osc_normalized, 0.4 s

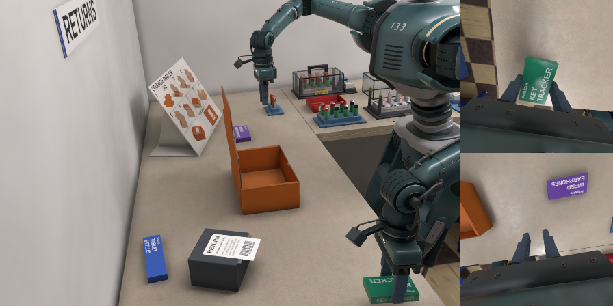R 432 -271 177, 2 0 -100, 4 -100 0, 26. L 342 575 66, 2 0 -100, -10 -99 0, 54. Base. Camera 674 1203 681, -6 -90 -43, -99 11 -8

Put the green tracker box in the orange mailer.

[0.000, 0.000, 0.000, 0.000, 0.000, 0.000, 0.53, 0.120, -0.414, 0.311, -0.008, 0.010, 0.014, 0.08, 0.000, 0.000, 0.000]
